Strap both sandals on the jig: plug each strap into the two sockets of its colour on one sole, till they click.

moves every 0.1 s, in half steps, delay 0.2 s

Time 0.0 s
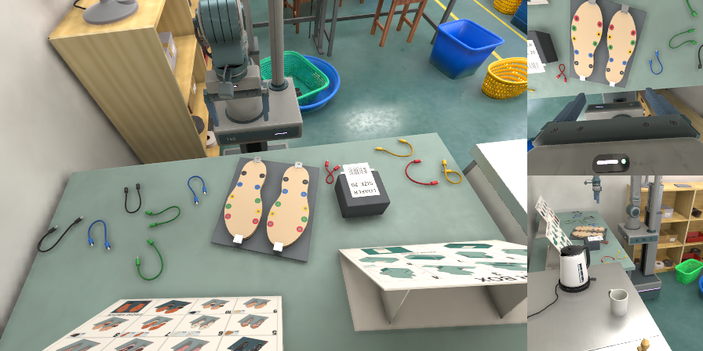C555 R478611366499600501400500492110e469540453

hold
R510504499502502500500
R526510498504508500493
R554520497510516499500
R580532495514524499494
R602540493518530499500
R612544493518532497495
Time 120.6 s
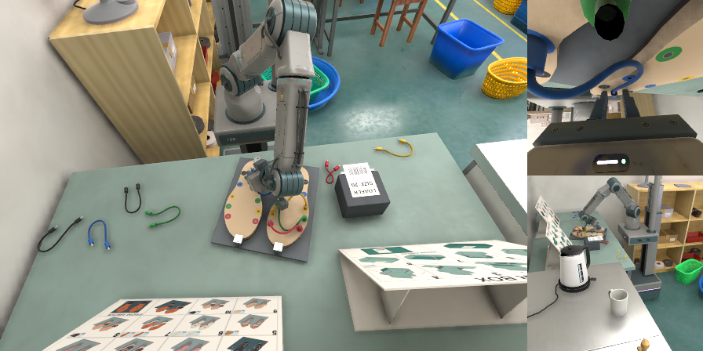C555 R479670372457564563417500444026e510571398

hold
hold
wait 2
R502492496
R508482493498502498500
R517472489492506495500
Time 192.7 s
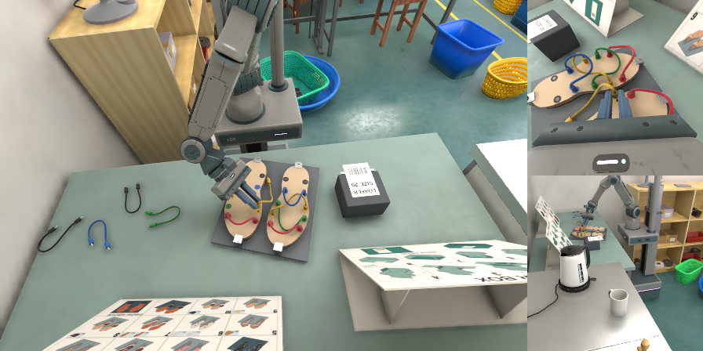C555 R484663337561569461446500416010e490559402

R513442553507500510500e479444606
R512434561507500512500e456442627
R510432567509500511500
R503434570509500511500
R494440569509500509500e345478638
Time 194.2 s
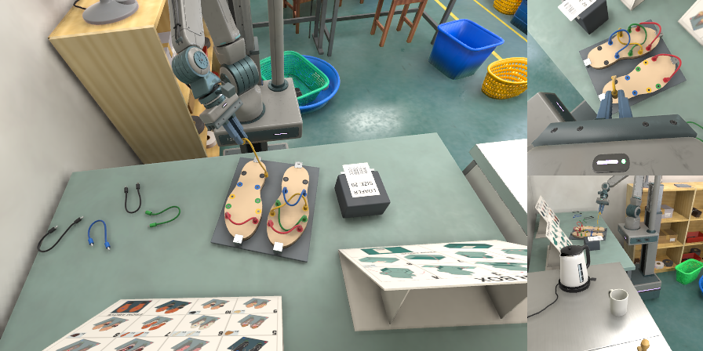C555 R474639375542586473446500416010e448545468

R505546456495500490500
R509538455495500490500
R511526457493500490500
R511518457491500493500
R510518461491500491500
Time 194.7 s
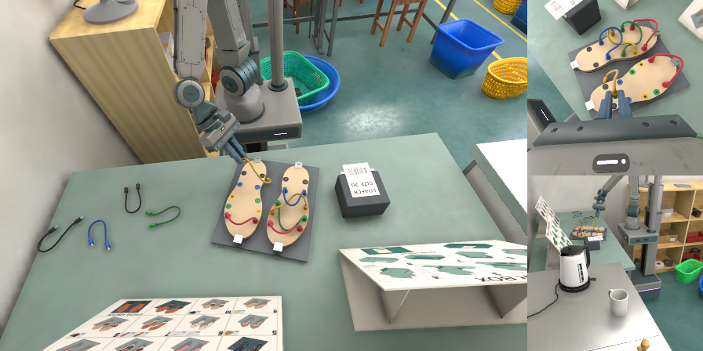C555 R474650365548582470446502416010e463541446

R510518463491500491500
R517524459493502488500
R523530446491502487500
R522536438491500487500
R522536436491500487500
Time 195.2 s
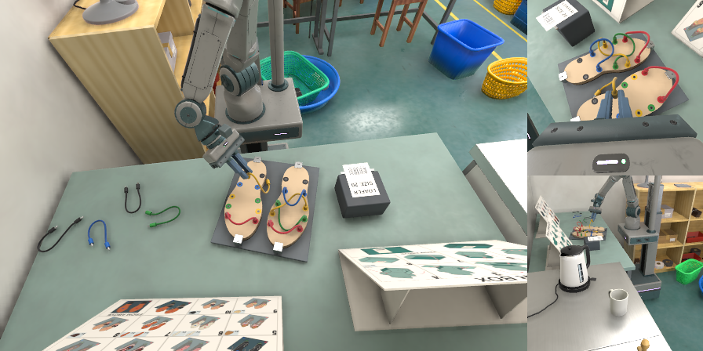C555 R478655355555576465445500416010e486547425

R518530443493500488500
R513524449495500492500
R509518459496500496500
R508514469
R505510478
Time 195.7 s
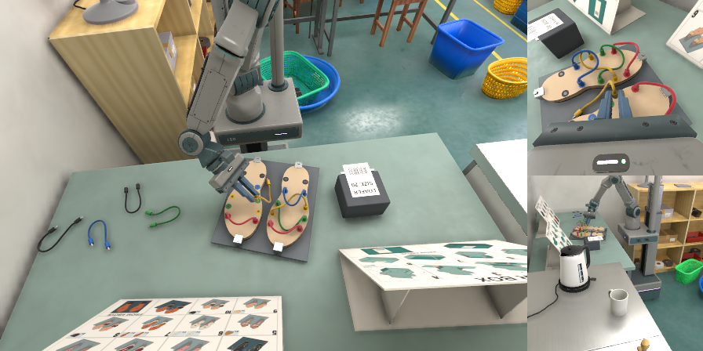C555 R482662340561569461446500416010e492558404

R501506484500500498500
R501504492
hold
hold
hold
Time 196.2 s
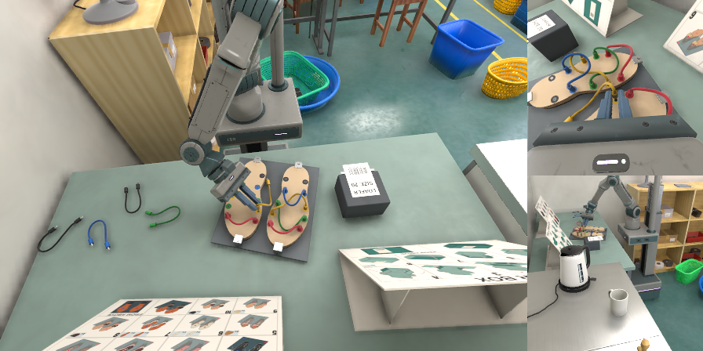C555 R483665336562567460446500416010e493561399

hold
hold
hold
hold
hold
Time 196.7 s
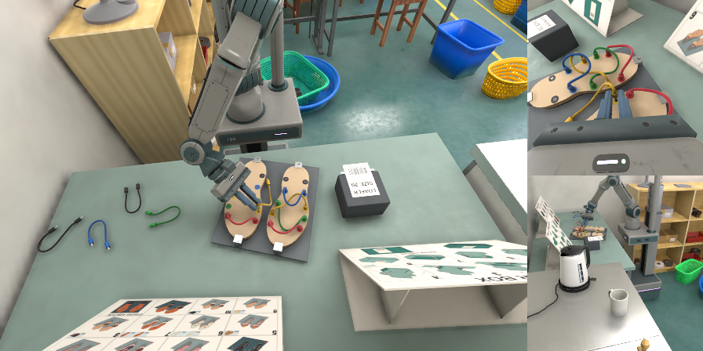C555 R484665336562567460446500416010e493561399

R498504500
R498508500
R498512500498502498500
R500512500
R500512500
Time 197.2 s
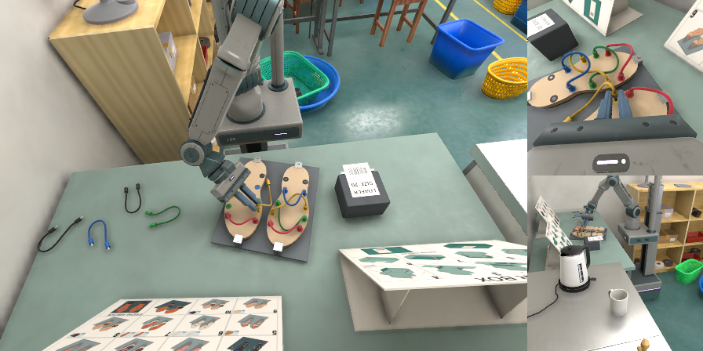C555 R483665336562567460446500416010e493562399

R500512500
R500512500
R500512500
R500514500
R500518500
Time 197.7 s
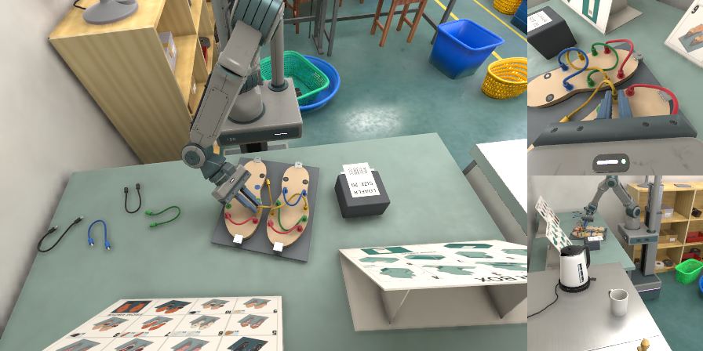C555 R483668336563566459445500416010e493564396

R502522498
R502520498
R502520498
R502522498
R502528498
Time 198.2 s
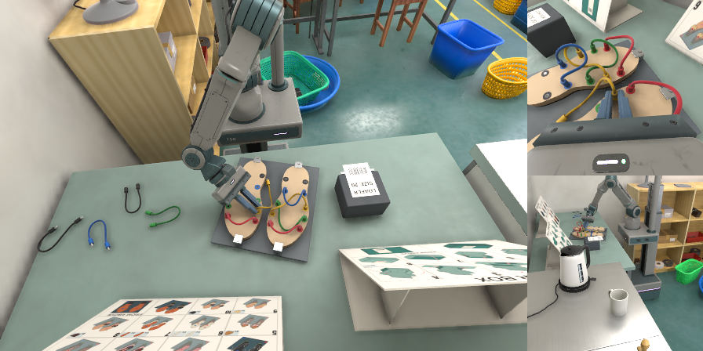C555 R483670336563566459445500416010e493565394

R502532498504500504500
R502538498
R500502496500500500500
hold
hold
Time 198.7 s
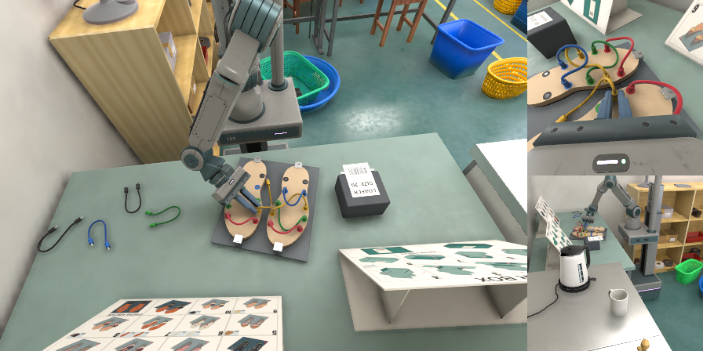C555 R483670336565563458446500416010e492566393

hold
hold
hold
R500500500500500500500
hold
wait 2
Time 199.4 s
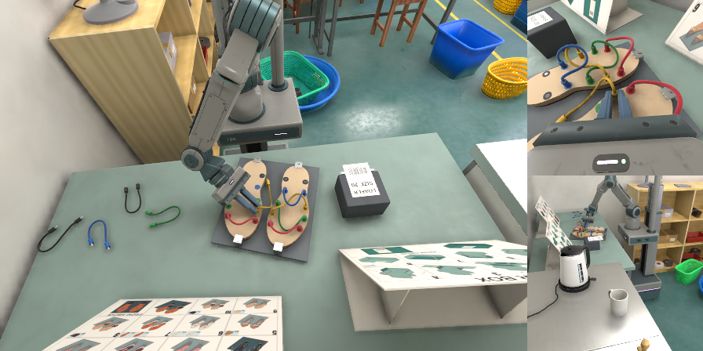C555 R483670336565564458446500416010e491566394

hold
R500500500500500500512
hold
hold
hold
R496496500
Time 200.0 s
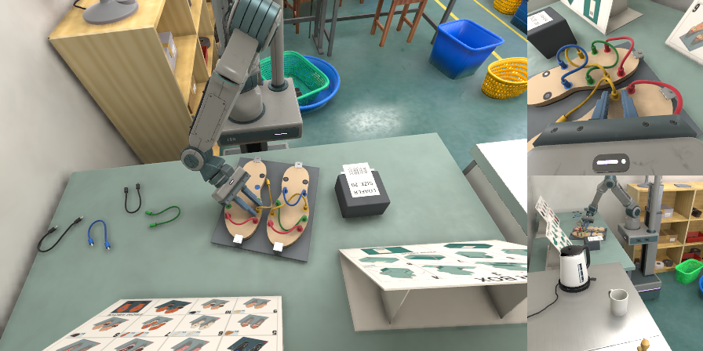C555 R483670336565564458446500416022e491565394

R492490503
R488480505502504504500
R484470507505510508500
R489464509509518513503
R494468504515530521500
R502472500524538525500e532456594
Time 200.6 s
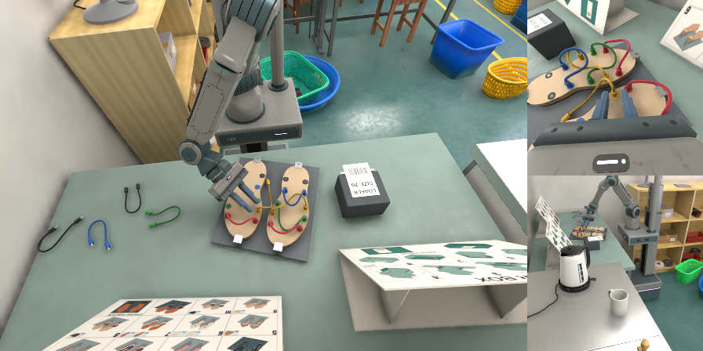C555 R481666337561567457442500419022e491562398

R506476498530544526500e538466588
R506476496532546526505e545480573
R506478494532548524500e561498552
R506478494533548522500e584524529
R506480494537548518500e601546506
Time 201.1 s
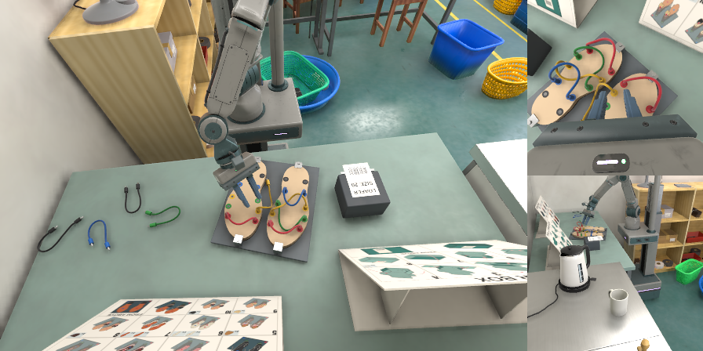C555 R481659337529586458418500443030e498553418

R506478496539548516504e601560485
R506480496541548511500e586566468
R504480496541548509503e561566456
R504480496540548505500e536560444
R504478496540546501500e516552437
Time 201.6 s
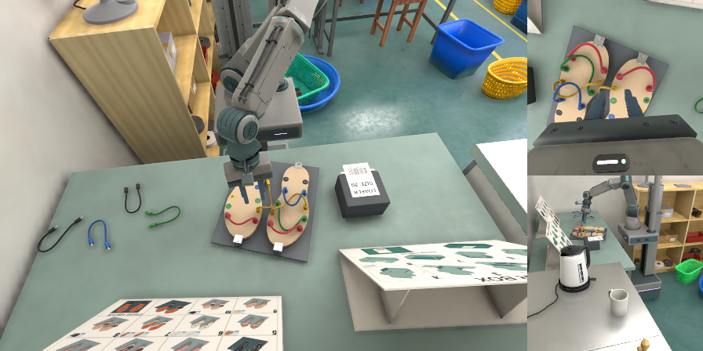C555 R482653336503598482402500481037e520563419

R504480496540544497500e500544434
R502484496534538496503
R502488498524528496500
R502492500514516497500
R502496502506508498500
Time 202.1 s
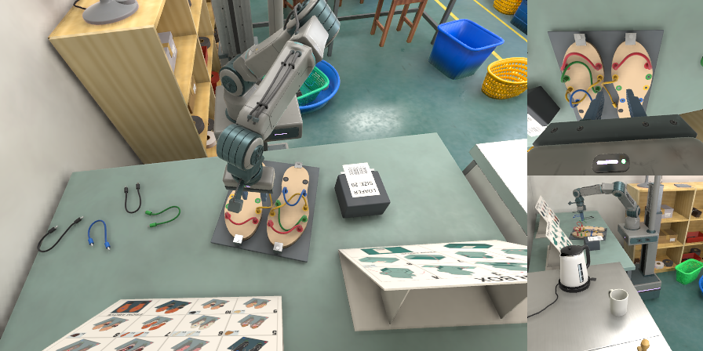C555 R483648335501599513402499518040e524576404

R500498500
hold
hold
hold
R505510510498496500500
R509520519494490500496
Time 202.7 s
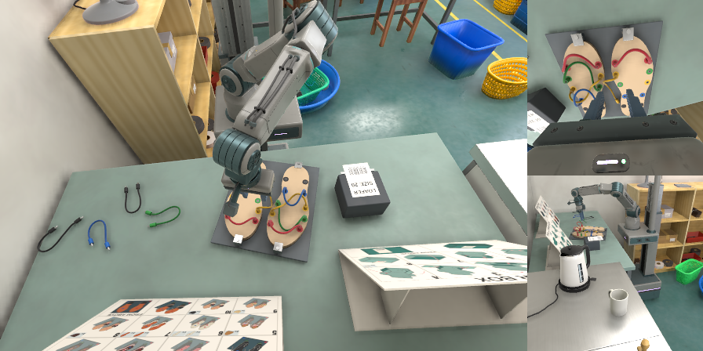C555 R484647335503598517403499523040e522577401

R518536537490482501500
R525550550488476501497e534486558
R530560560486472501500e536486568
R528562560486472501500e530486566
R523562549486474501500
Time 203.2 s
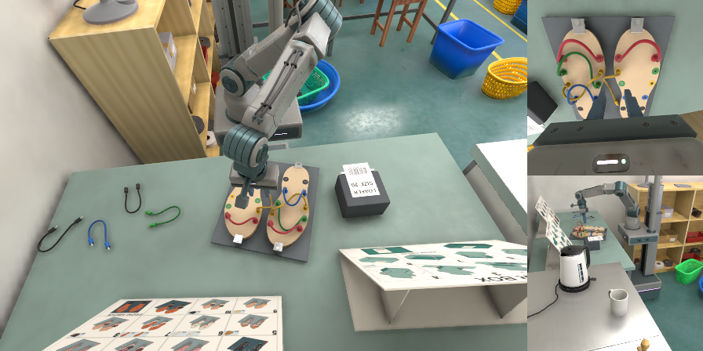C555 R487654341502599512401500512033e527575409

R516558533488478501500
R509546517492482501500
R503530508494490500500
R500516500498494500500
hold
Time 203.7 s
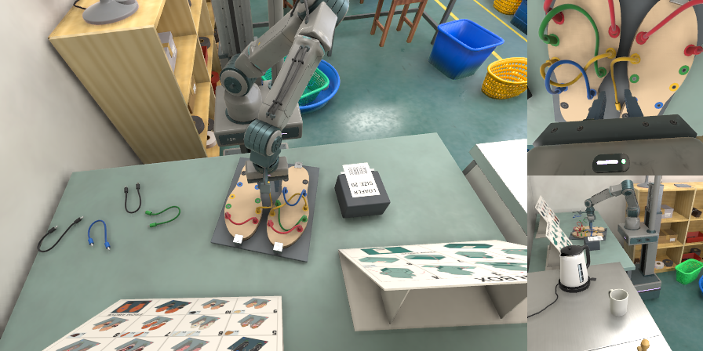C555 R492668352500600501400500491033e531572420

R498500498500500500500
hold
hold
hold
R500502500500500500487
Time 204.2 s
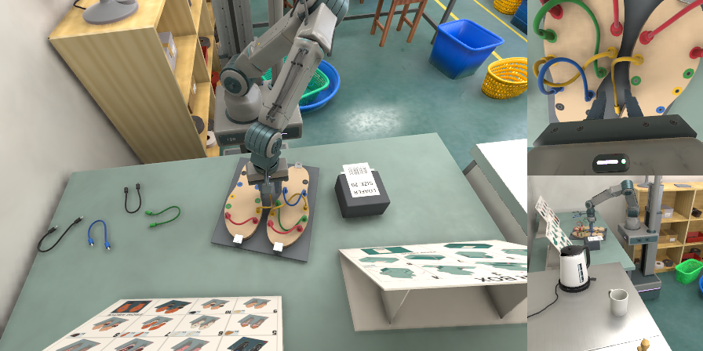C555 R492670352500600500401500489033e531572420

R500506500
R500510500
R500512500
R500512500
R500510500
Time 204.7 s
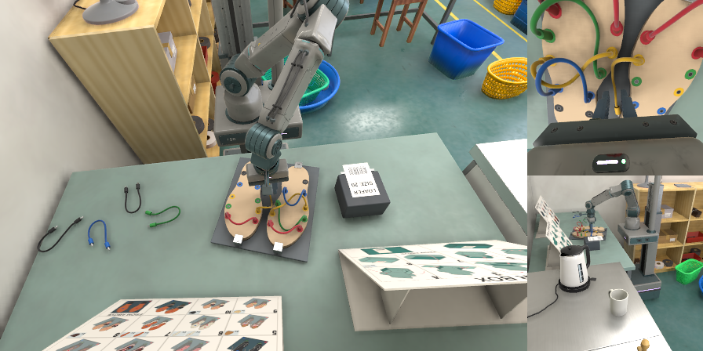C555 R492672352500600500401500489020e531572419

R500510500e506508496
R500510500e506508496
R500512500e504508494
R498512500e502504494
R498512502e502504494
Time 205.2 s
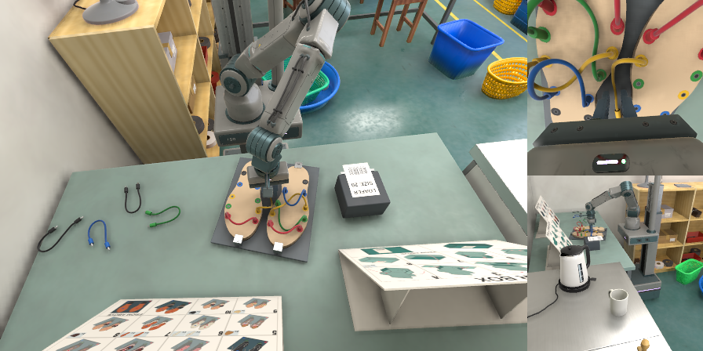C555 R492674352500600500401500489020e532574418

R500510500e502504496
R500510500e502504496
R500508500e502504496
R500500500
hold
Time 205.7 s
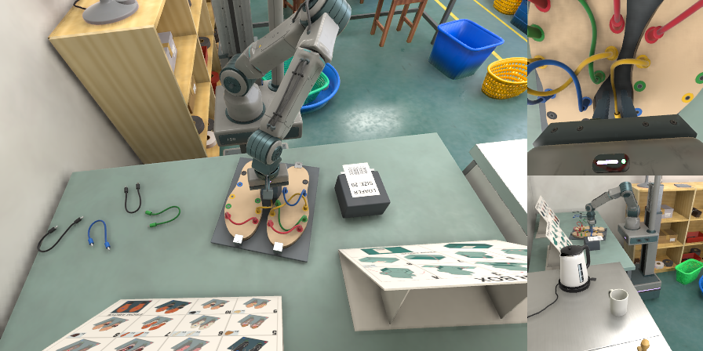C555 R492677352500600500401500489020e532575417

hold
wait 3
R500500500500500500480
hold
hold
hold
